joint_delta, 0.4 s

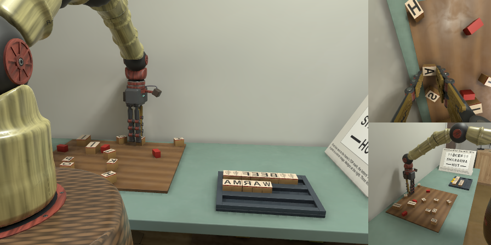R joints 14 55 18 51 1 56 -81, 786 -191 43, -1 1 -100, -92 40 1, 33. Torso joints 231. Base. Camera -392 -195 386, 96 -14 -25, -14 -99 0

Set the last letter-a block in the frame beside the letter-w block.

R501471495513495522512491 B500500500
